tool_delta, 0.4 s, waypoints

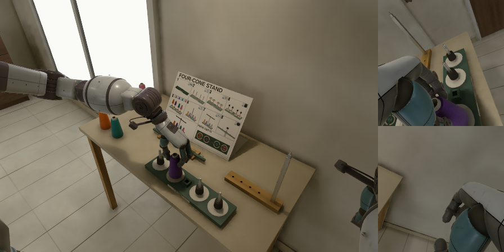R 457 547 344, 0 100 -1, 79 1 61, 20, tips 24 30 133, 25 87 135, 9 54 93. L -44 670 654, 0 100 1, -92 0 40, 34, tips 20 -28 153, 34 -82 155, 9 -82 155. Base. Camera 789, 1 61 79, 100 -1 0

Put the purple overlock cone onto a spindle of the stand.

R500500500500500500501t500499500i500500500m500500499 L500500494500500500505t501502500i500496500m500495500 B500500500
